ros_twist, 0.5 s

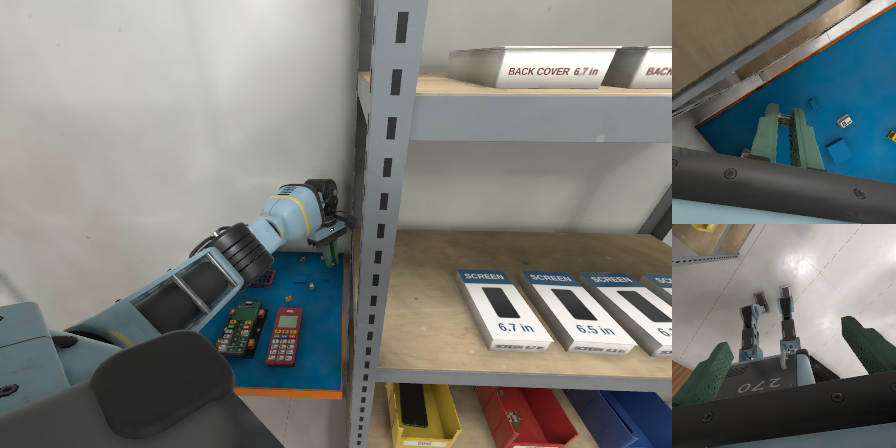R 264 -141 357, 0 0 -100, 0 -100 0, 110. L 617 449 48, -3 -21 -98, -99 12 0, 13. Base. Head 39 32. Camera 151 56 548, 66 54 -52, 63 -78 0

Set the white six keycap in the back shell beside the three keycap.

right_twist: {linear: {x: 0.000, y: 0.000, z: 0.000}, angular: {x: 0.00, y: 0.00, z: 0.00}}
right_gripper: {position: 0.110}
left_twist: {linear: {x: -0.157, y: 0.001, z: 0.018}, angular: {x: 0.01, y: 0.00, z: -1.73}}
left_gripper: {position: 0.010}
cmd_vel: {linear: {x: 0.000, y: 0.000}, angular: {z: 0.000}}
head: {pan: 0.00, tilt: 0.00}
